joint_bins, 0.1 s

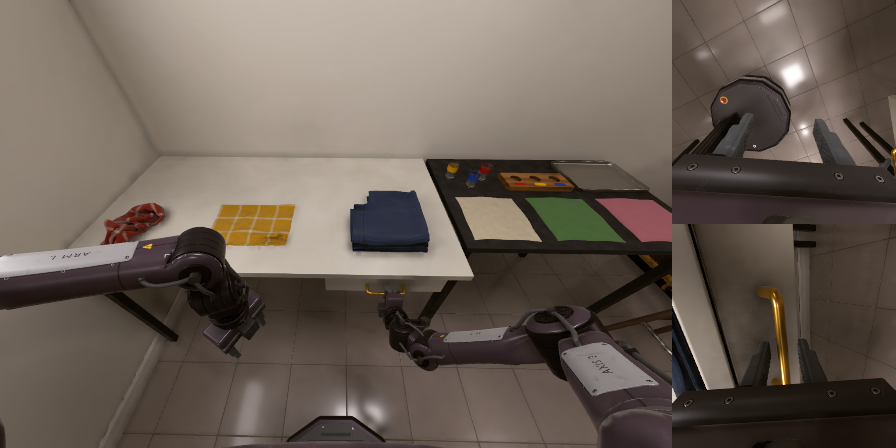R joints 48 31 -121 72 36 -44 3, 548 -177 717, 85 0 -53, -53 1 -85, 31. L joints 86 57 -104 129 -78 -13 41, 335 201 922, 0 0 -100, 87 -50 0, 70. Torso joints 785. Base. Head 0 46. Camera 136 0 1498, 70 0 -72, 0 -100 0

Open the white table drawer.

128 128 128 127 128 128 128 73 128 128 128 128 128 128 128 162 128 128 128 128 128 128
